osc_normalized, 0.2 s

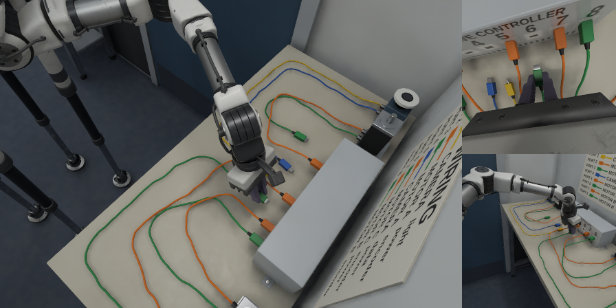R 856 -27 50, 32 -10 -94, -30 -95 0, 16. Camera 871 -346 751, -14 48 -86, 93 37 5

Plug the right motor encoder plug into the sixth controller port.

[0.117, -0.078, 0.028, -0.007, -0.005, -0.011, 1.00]
